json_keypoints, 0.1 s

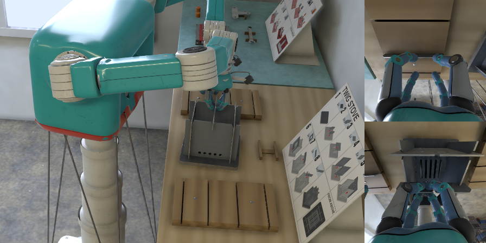R 360 48 152, -3 -1 -100, -61 -80 2, 2, tips 0 -9 123, 9 0 122, 0 6 123, -6 0 123. L 301 270 85, 1 1 -100, 84 -55 0, 44, tips 0 29 123, 29 0 123, 0 -29 123, -29 0 123. Base. Camera 561 -1357 1021, -18 82 -55, 97 24 5
{"right": {"points": [363.4, 48.8, 271.8, 366.4, 56.7, 151.6, 353.2, 39.5, 152.1], "thumb": [0.0, -8.6, 122.7], "index": [8.9, 0.0, 121.9], "middle": [0.0, 6.5, 122.6], "ring": [-5.9, 0.0, 122.8]}, "left": {"points": [300.5, 269.4, 204.8, 328.3, 252.6, 84.9, 274.4, 287.8, 84.8], "thumb": [0.0, 29.0, 122.7], "index": [28.6, 0.0, 123.0], "middle": [0.0, -28.9, 123.2], "ring": [-28.9, 0.0, 123.2]}, "base": [0.0, 0.0, 0.000]}

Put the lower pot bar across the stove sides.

{"right": {"points": [364.1, 48.9, 271.4, 366.6, 56.1, 151.3, 354.5, 40.2, 151.7], "thumb": [-1.0, 7.5, 112.6], "index": [-11.0, -1.0, 108.9], "middle": [-1.5, -15.5, 106.1], "ring": [22.1, 0.0, 99.8]}, "left": {"points": [300.9, 269.5, 204.7, 328.8, 252.5, 84.8, 274.6, 287.9, 84.7], "thumb": [0.0, 28.8, 122.7], "index": [29.6, 0.0, 123.0], "middle": [0.0, -28.9, 123.3], "ring": [-29.0, 0.0, 123.0]}}
